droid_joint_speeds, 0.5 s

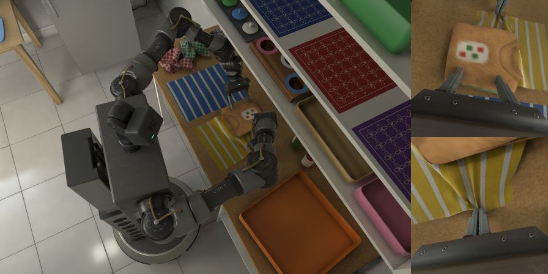R joints 94 -7 -112 66 -71 12 61, 566 3 860, 1 -1 -100, 98 22 0, 2. L joints 99 48 -121 93 -35 26 60, 567 253 897, 7 -59 -81, -99 -11 0, 72. Torso joints 711. Base. Camera 129 -456 2175, 15 41 -90, 95 -30 2

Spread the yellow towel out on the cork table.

[0.01, 0.12, 0.00, 0.07, 0.01, 0.00, -0.09, 0.97, 0.00, 0.00, 0.00, 0.00, 0.00, 0.00, 0.00, 0.34, 0.000, 0.000, 0.000, 0.000]
